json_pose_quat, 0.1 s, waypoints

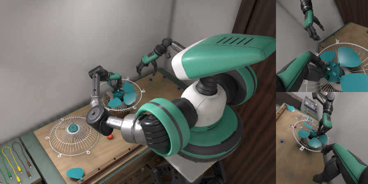R 529 -207 233, 0 1 -100, 50 87 1, 78, tips 15 0 124, 23 93 125, 6 93 125, -10 40 65, -22 39 59. L 568 -6 189, 4 -12 -99, -17 98 -13, 0, tips 14 -40 124, 24 -55 125, 6 -51 124, -10 -42 56, -22 -42 51. Base. Camera -349 637 1159, 56 -49 -67, -64 -77 4
{"right": {"position": [0.529, -0.207, 0.233], "rotation": [0.002, -0.258, -0.966, -0.006], "gripper": 0.078, "thumb": [0.015, 0.000, 0.124], "index": [0.023, 0.093, 0.125], "middle": [0.006, 0.093, 0.125], "ring": [-0.010, 0.040, 0.065], "little": [-0.022, 0.039, 0.059]}, "left": {"position": [0.568, -0.006, 0.189], "rotation": [0.016, -0.088, 0.994, -0.064], "gripper": 0.000, "thumb": [0.014, -0.040, 0.124], "index": [0.024, -0.055, 0.125], "middle": [0.006, -0.051, 0.124], "ring": [-0.010, -0.042, 0.056], "little": [-0.022, -0.042, 0.051]}, "base": [0.000, 0.000, 0.000]}

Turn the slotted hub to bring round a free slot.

{"right": {"rotation": [0.002, -0.263, -0.965, -0.006], "gripper": 0.079, "middle": [0.006, 0.094, 0.125]}, "left": {"position": [0.568, -0.005, 0.188], "rotation": [0.017, -0.087, 0.994, -0.064], "thumb": [0.018, -0.051, 0.121], "index": [0.021, -0.044, 0.121], "middle": [0.006, -0.050, 0.124], "little": [-0.021, -0.041, 0.051]}}
